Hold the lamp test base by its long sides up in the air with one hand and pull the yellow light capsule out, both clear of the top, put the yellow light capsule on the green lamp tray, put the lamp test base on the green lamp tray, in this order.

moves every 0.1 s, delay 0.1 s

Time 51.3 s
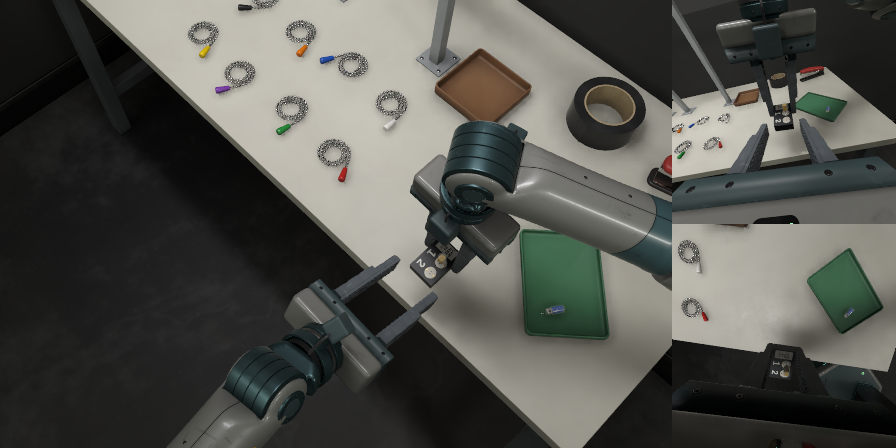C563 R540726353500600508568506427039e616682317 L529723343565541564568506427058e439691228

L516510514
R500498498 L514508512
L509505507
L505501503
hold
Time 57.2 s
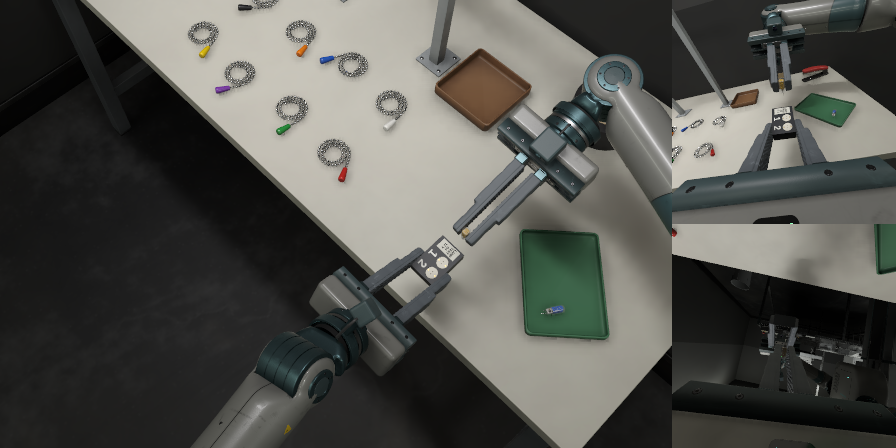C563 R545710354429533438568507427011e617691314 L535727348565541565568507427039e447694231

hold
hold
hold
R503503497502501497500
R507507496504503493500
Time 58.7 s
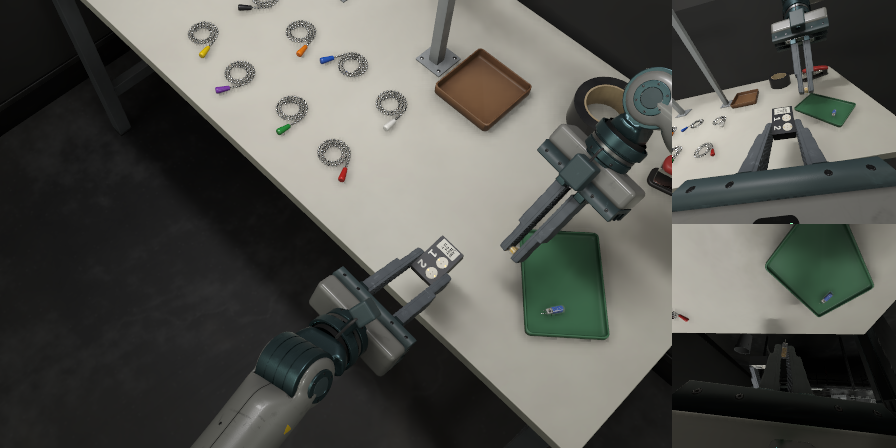C563 R563726352450579464553495415011e642669303 L535727348565540565568507427039e447694231

R526518494510508480500
R527518495510507479500
R527518495510507479500
R527517495510507479500
R527517494510507479500
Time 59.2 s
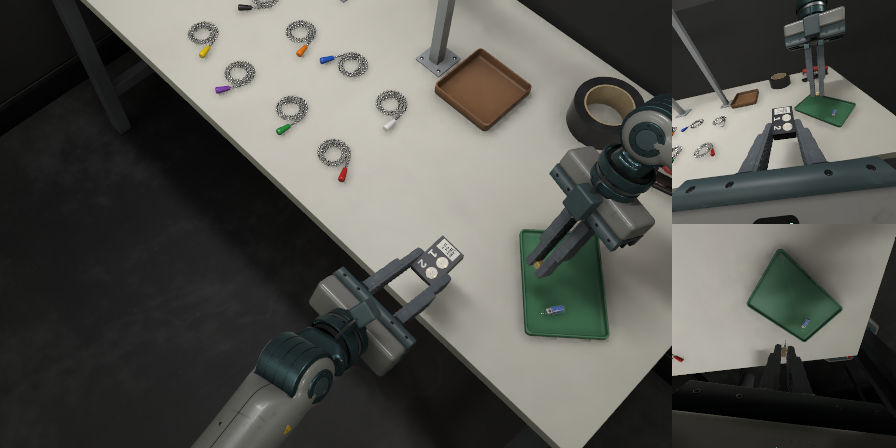C563 R574734350473594481542494409011e648655299 L535727348565540565568507427039e447694231

R527516494510507479500
R527516494510507479500
R527516494511507480500
R526517494510507481500
R525518494509507482500
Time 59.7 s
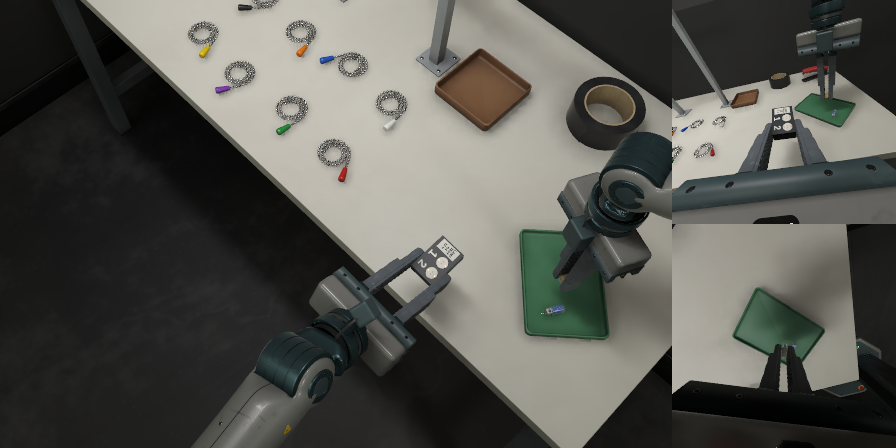C563 R585742348500600497531497405011e648650298 L535727348565540565568507427039e447694231

R520519496507506485500
R514521497506504489500
R508522497
R504520498
R501513498
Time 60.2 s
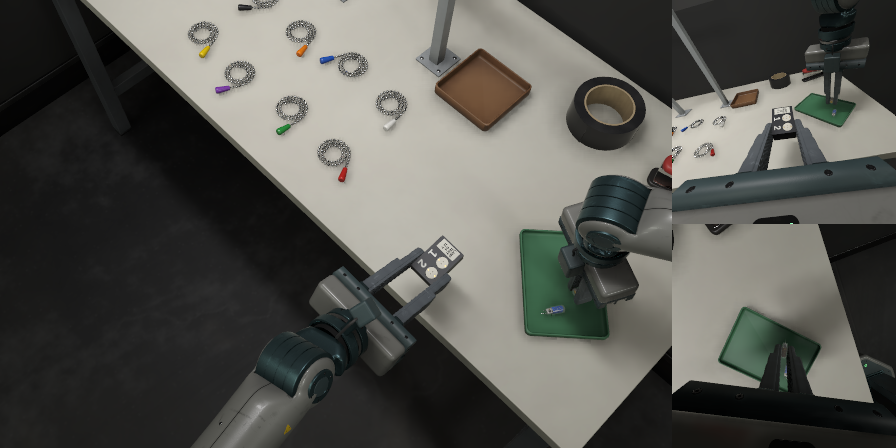C563 R591751348515599504525500403011e648655300 L535727348565540565568507427039e447694231

R500506499
hold
hold
hold
R500499498500500499540
R500499498500500499540
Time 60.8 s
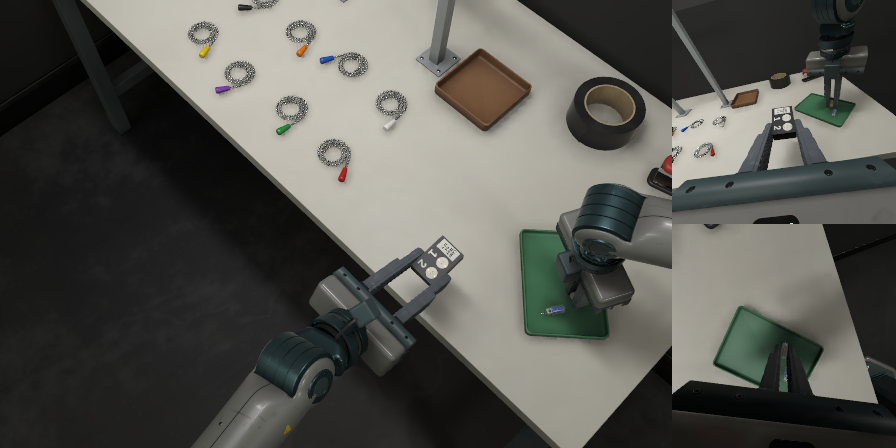C563 R591753348515599504526500403022e647657300 L535727348565540565568507427039e447694231

R500498499500500500536
hold
hold
hold
R500491499
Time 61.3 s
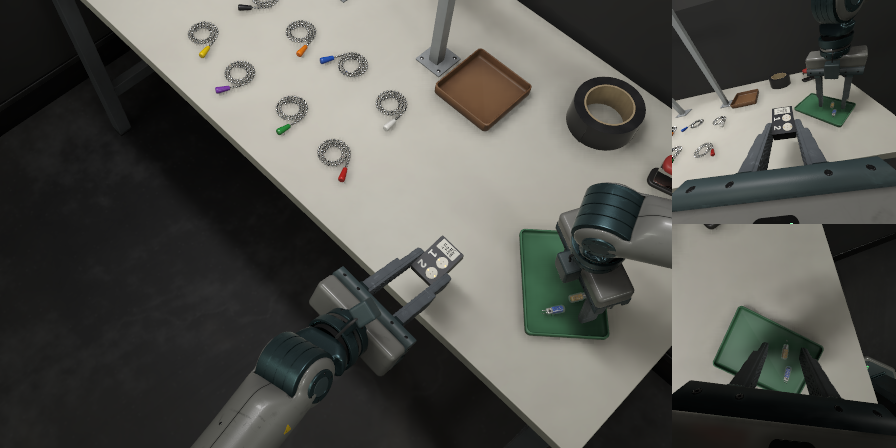C563 R591753348515599504526500403058e647657300 L535727348565540565568507427039e447694231

R498477499
R489464502500497501500
R476459507500492503500
R461460511499486506500
R449465515498482508500
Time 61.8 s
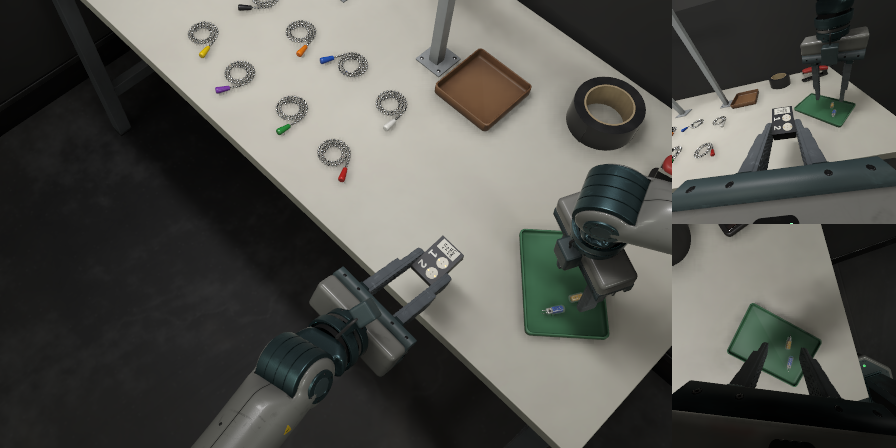C563 R585741350512599505532501405058e647658300 L535727348565540565568507427039e447694231

R443468518498480508500
R440469519498480508500
R440469518499480508500e450550527
R441470517499480508500e451528527
R448473514499482507500e457512524
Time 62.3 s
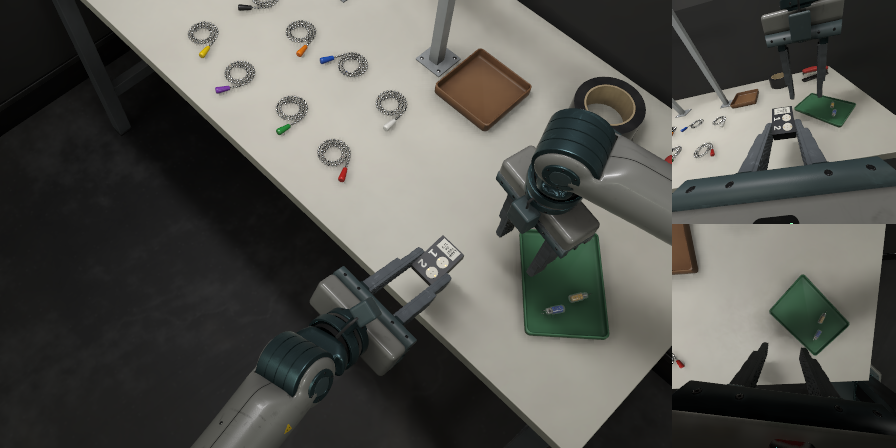C563 R561728357499600503557503418058e631680310 L535727348565540565568507427039e447694231

R459479511500486506500e467502519
R472485507500491504500e478497513
R484491504500495503500e488498507
hold
hold
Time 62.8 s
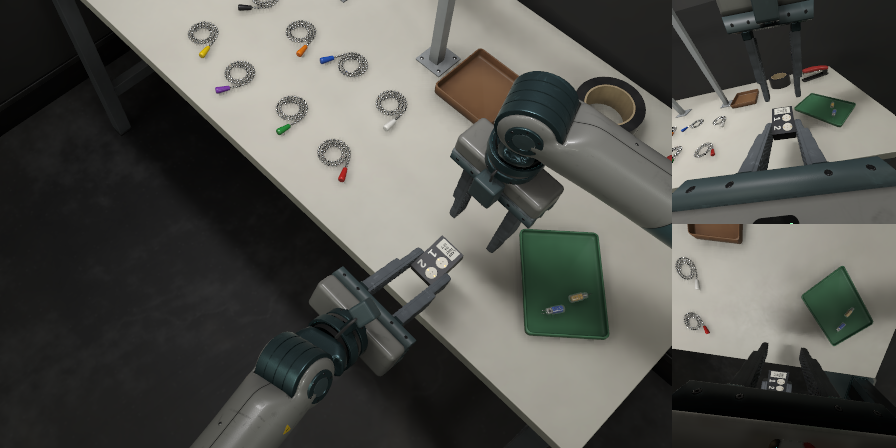C563 R549722361492600501568506427058e622680315 L535727348565540565568507427039e447694231

hold
hold
R491502492
R483505485500499501500
R478507481
R479506481
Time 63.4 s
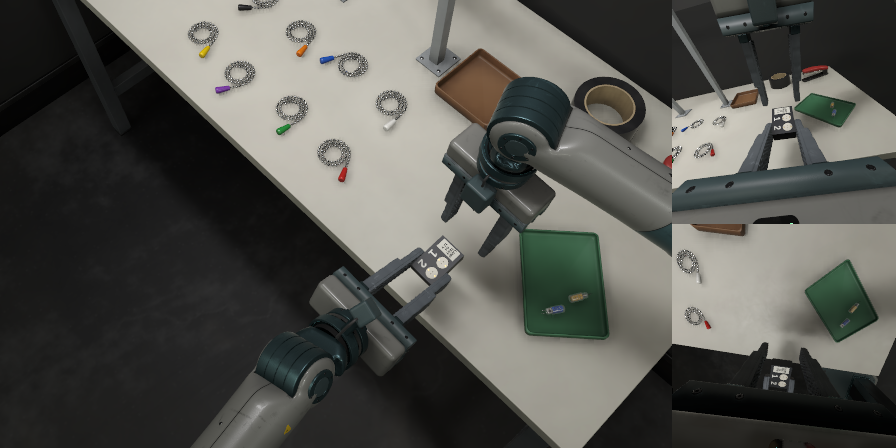C563 R545724358492600501568507427058e620682315 L535727348565540565568507427039e447694231

R481505483
R484503485
R490502489
R495500494
hold
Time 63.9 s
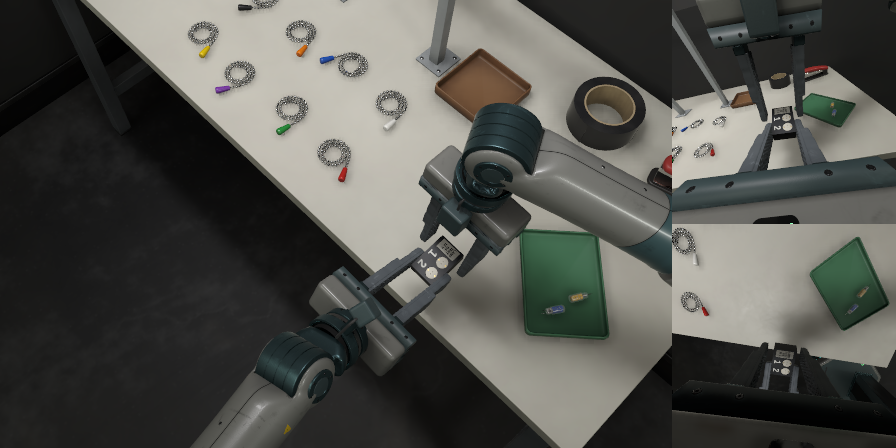C563 R539726353491600501568507427058e618684316 L535727348565540565568507427039e447694231

hold
hold
R500498498501500501460
R500498498501500501460
R500498498500500500460
R500498499500500500490
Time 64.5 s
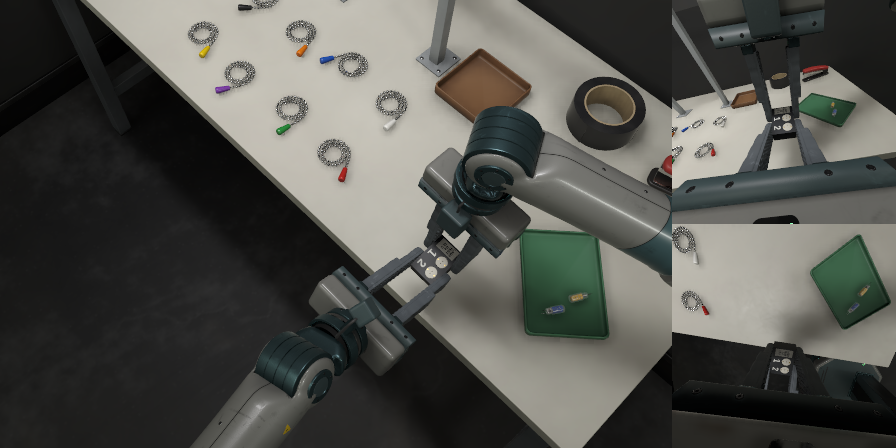C563 R539726352491600502568508427040e618684316 L535727348565540565568507427039e447694231

R499499499500500500490
R500499499500500500490
hold
R500498499
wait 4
L500498497500500500519
hold
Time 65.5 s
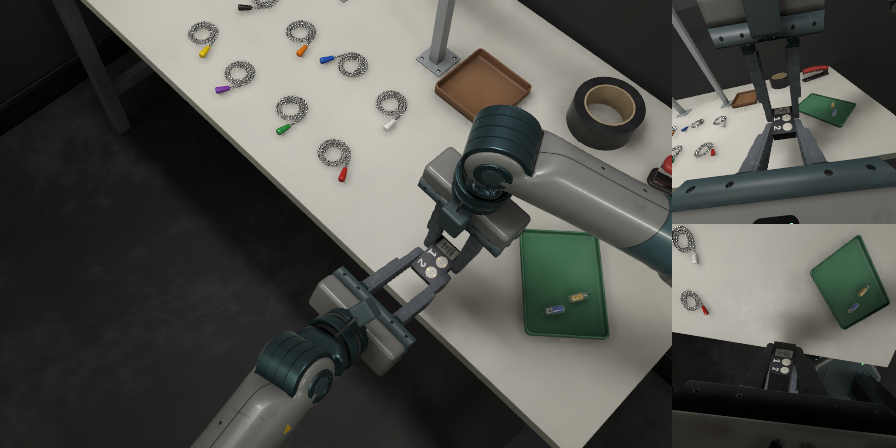C563 R539726353491600501569507428039e618684316 L535727348565540565569506428042e447694231

hold
hold
R507498503500499500500 L496496494
R520498512500497500500 L487491486
R533502517498492500500 L479485477
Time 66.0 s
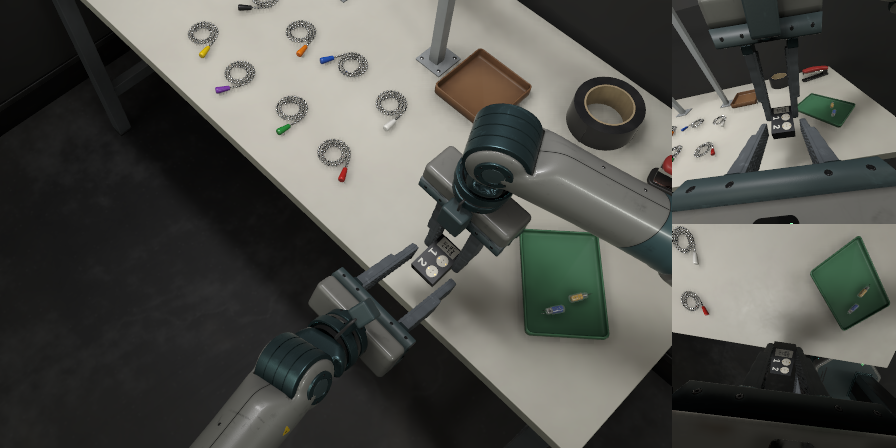C563 R541726354491600501569507428039e619684315 L533726347565541565569506428058e445693231

R542508516497485500500 L473481471
R545514512495480500500 L473481470
R547517509495477501500 L474482472
R547519508495476501500 L481487478
R547520507495476500500 L489492486
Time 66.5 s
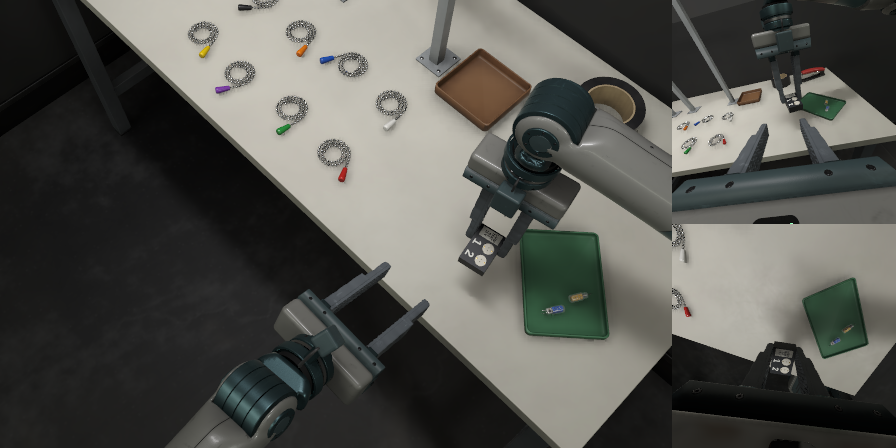C563 R559732360491599492586504449039e629679311 L523719336564541565569507428058e429689223

R547520507495476500500
R547520507494476500500
R546520507494476500500
R545520506495477500500
R539522505496480500500
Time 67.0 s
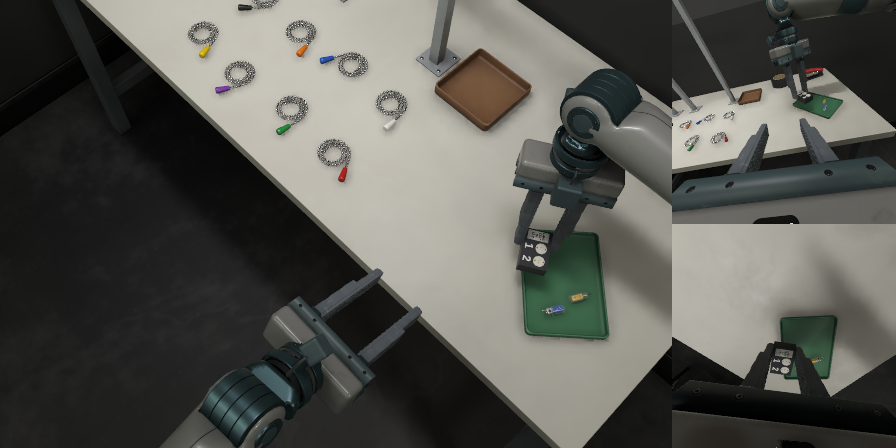C563 R578741364495598481598501481039e633677309 L522719335565541565569506428058e428689222

R529524503497485499500
R518524502498491499500
R508523500
R503518499
hold
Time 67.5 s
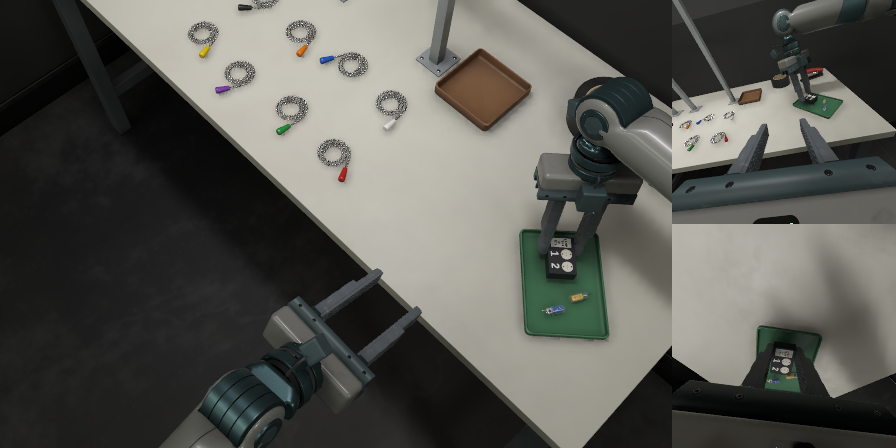C563 R586751365498597477600500494039e633680308 L522719335565541565569506428058e428689222

hold
hold
R500500499
hold
R500500499501499500515
hold
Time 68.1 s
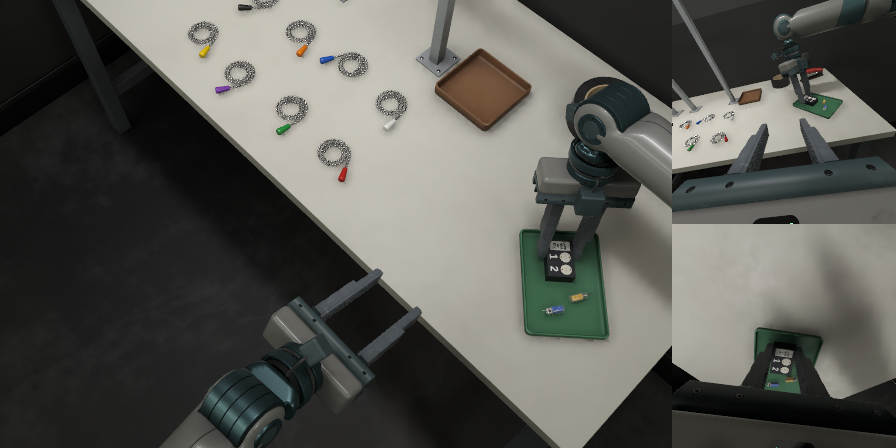C563 R586752365498597477600501494039e633680308 L522719335565541565569506428058e428689222

hold
hold
R500496499
R500488500
R501477501
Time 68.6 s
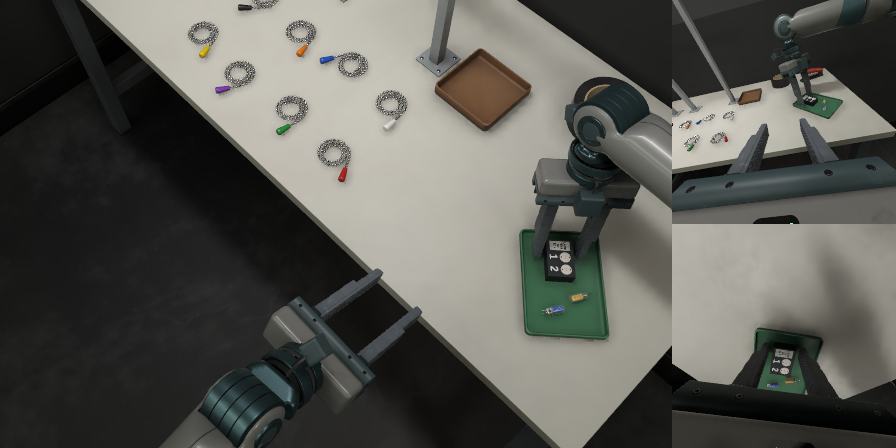C563 R586751365498597478600501495054e633680308 L522719335565541565569506428058e428689222

R501464503
R501456503
R500451503
R500451502
R500457502
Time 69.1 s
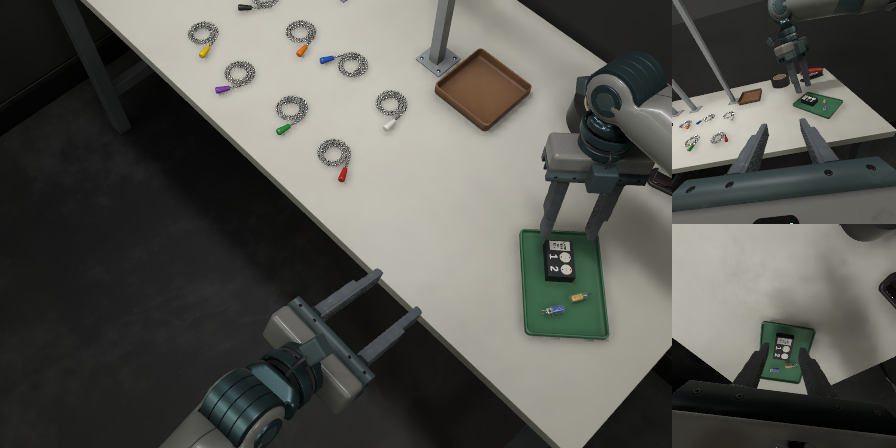C563 R586735367498598478600501495054e633676310 L522719335565541565569506428058e428689222

R500466501
R500479500
R500489499
hold
hold
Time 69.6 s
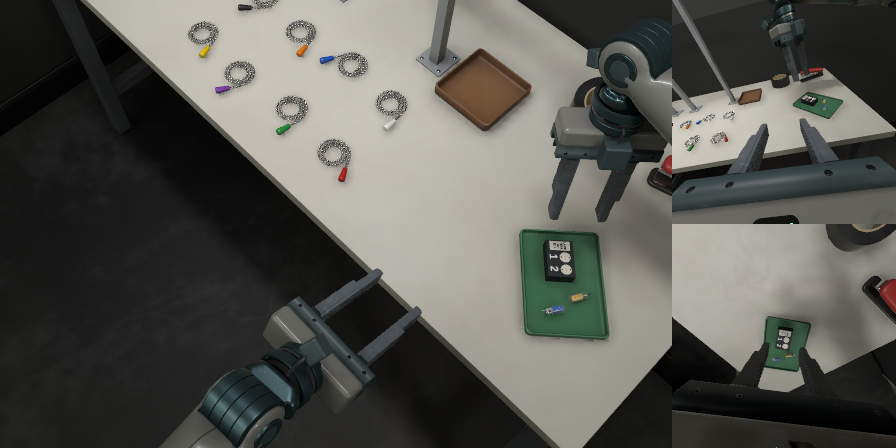C563 R586726368498598478600501495054e631674311 L522719335565541565569506428058e428689222

hold
hold
hold
hold
hold
